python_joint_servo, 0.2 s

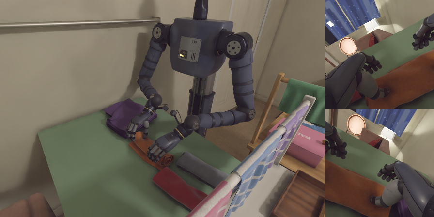R joints 11 22 -58 107 -30 -64 82, 470 -30 848, 35 19 -92, 93 -15 32, 56, tips 15 11 125, 21 82 126, 3 81 125, -13 82 121, -28 84 109. L joints -3 22 -25 108 10 -38 27, 493 108 848, 27 -29 -92, -93 16 -32, 56, tips 16 -10 124, 21 -81 125, 4 -81 125, -13 -80 122, -28 -82 109. Torso joints 788. Base. Camera 909 486 1441, -66 -54 -53, -65 76 3
right.servo_j([0.197, 0.379, -1.013, 1.875, -0.516, -1.125, 1.430])
right.gripper.move(0.056)
right.move_thumb(0.015, 0.011, 0.125)
right.move_index(0.021, 0.082, 0.126)
right.move_middle(0.003, 0.081, 0.125)
right.move_ring(-0.013, 0.082, 0.121)
right.move_little(-0.028, 0.084, 0.109)
left.servo_j([-0.045, 0.392, -0.441, 1.885, 0.170, -0.669, 0.472])
left.gripper.move(0.056)
left.move_thumb(0.016, -0.010, 0.124)
left.move_index(0.021, -0.081, 0.125)
left.move_middle(0.004, -0.081, 0.125)
left.move_ring(-0.013, -0.080, 0.122)
left.move_little(-0.028, -0.082, 0.109)
torso.move(0.788)
base.move(0.000, 0.000, 0.000)

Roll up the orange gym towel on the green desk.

right.servo_j([0.205, 0.378, -1.008, 1.858, -0.528, -1.107, 1.436])
right.gripper.move(0.055)
right.move_thumb(0.014, 0.011, 0.124)
right.move_middle(0.004, 0.082, 0.125)
left.servo_j([-0.030, 0.383, -0.443, 1.863, 0.165, -0.646, 0.467])
left.gripper.move(0.055)
left.move_thumb(0.015, -0.012, 0.124)
left.move_index(0.021, -0.082, 0.125)
left.move_middle(0.004, -0.082, 0.125)
left.move_ring(-0.013, -0.083, 0.122)
left.move_little(-0.028, -0.085, 0.109)
